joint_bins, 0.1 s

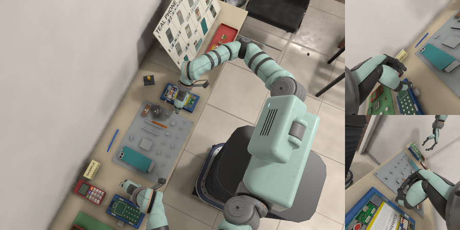R joints 57 50 -39 112 112 -84 -2, 451 -80 45, 2 5 -100, 5 100 5, 0, tips 15 30 91, 16 46 92, 6 37 56. L joints 67 100 -52 131 89 -72 80, 469 309 119, 0 -1 -100, -100 0 0, 30, tips 12 -18 104, 20 -61 105, 5 -61 105. Torso joints 195. Base. Camera 307 298 1257, 13 -26 -96, -91 -42 0

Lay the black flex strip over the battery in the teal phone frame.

120 136 133 131 134 129 118 2 128 128 128 128 128 127 128 128 128 128 128 128 128 128 128 128 97 128 128 128 128 128 128 128 128 128 128 128 128 128
